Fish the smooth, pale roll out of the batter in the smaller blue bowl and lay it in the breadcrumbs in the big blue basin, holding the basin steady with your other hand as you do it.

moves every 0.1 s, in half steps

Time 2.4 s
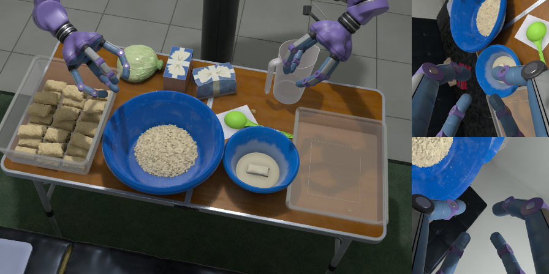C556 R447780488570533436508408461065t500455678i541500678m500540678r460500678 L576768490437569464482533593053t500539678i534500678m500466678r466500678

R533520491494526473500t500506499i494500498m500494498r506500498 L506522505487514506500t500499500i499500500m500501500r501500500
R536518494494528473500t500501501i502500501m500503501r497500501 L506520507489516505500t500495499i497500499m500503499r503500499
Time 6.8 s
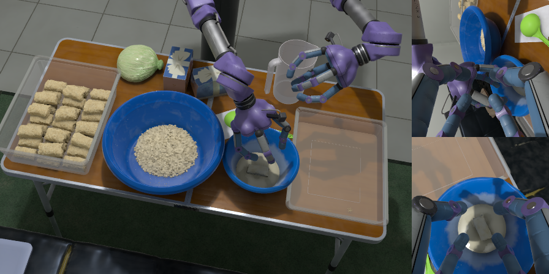C556 R560819459543585468410537476066t500457679i542500679m500543679r457500679 L580784496414547479516563576050t500535679i535500678m500465678r465500678

R507574490501516498500
R506574492501514498500
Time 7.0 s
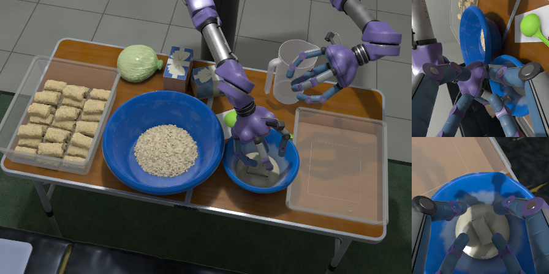C556 R561827458542585467409538482066t500457679i542500679m500543679r457500679 L579784496414547479516563576050t500535679i535500678m500465678r465500678

R503564497
R497550503
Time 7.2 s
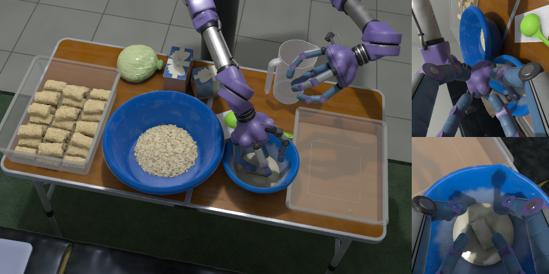C556 R561834458542585467409538483066t500457679i542500679m500543679r457500679 L579784496414547479516563576050t500535679i535500678m500465678r465500678

R495540512
R495526518
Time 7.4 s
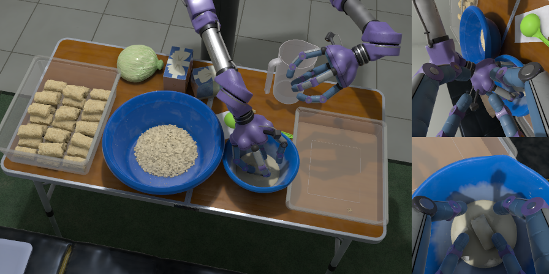C556 R560837459542584466409538483066t500457679i542500679m500543679r457500679 L579784496414547479516563576050t500535679i535500678m500465678r465500678

R497512524
R498506528
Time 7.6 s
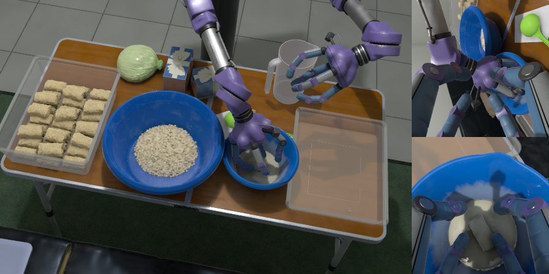C556 R560838461542584466409538483066t500457679i542500679m500543679r457500679 L580784496414547479516563576050t500535679i535500678m500465678r465500678

R496502530
R496500528
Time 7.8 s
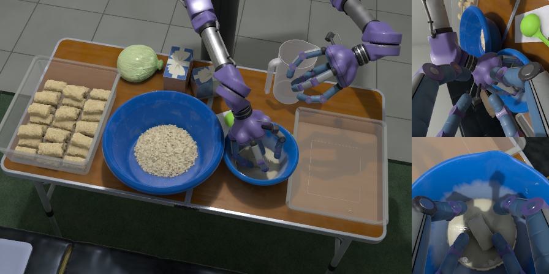C556 R559838465541584466409538483066t500457679i542500679m500543679r457500679 L580784496414547479516563576050t500535679i535500678m500465678r465500678

R497500524
R499502517
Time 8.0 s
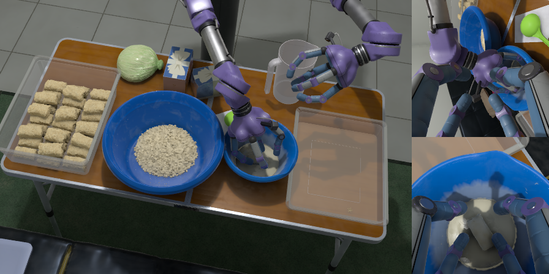C556 R559838467542584466409538483066t500457679i542500679m500543679r457500679 L580784496414547479516563576050t500535679i535500678m500465678r465500678

hold
hold
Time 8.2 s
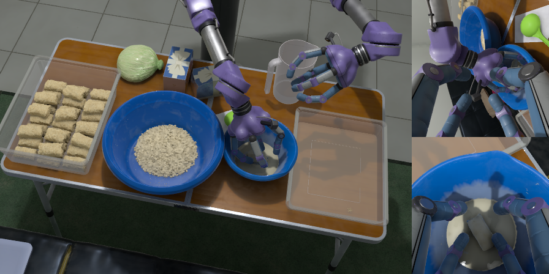C556 R559838468542584466409538483066t500457679i542500679m500543679r457500679 L580784496414547479516563576050t500535679i535500678m500465678r465500678

hold
R507504496498494501500
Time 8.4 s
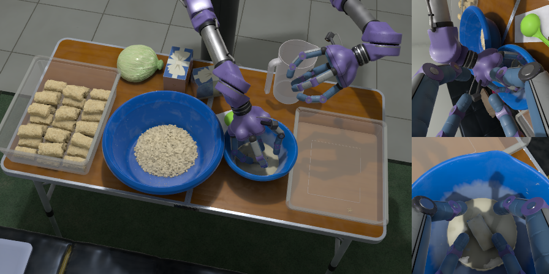C556 R559838468542584466409538483066t500457679i542500679m500543679r457500679 L580784496414547479516563576050t500535679i535500678m500465678r465500678

R514508492499486502500
R518514491499482502500
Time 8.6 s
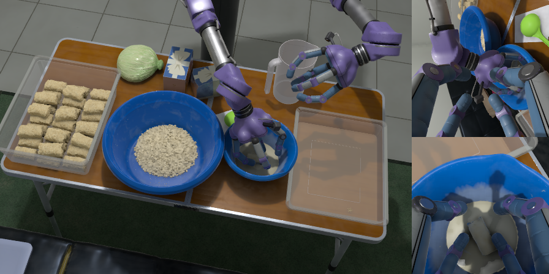C556 R561840467543585468410537477066t500457679i542500679m500543679r457500679 L580784496414547479516563576050t500535679i535500678m500465678r465500678

R518516489499482502500
R510522493
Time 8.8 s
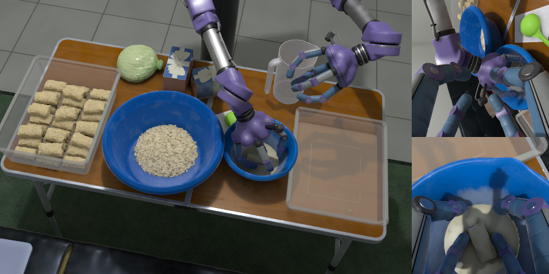C556 R563842466544585471411536472066t500457679i542500679m500543679r457500679 L579784496414547479516563576050t500535679i535500678m500465678r465500678

R505524494500496500500 L502500499
R499524498
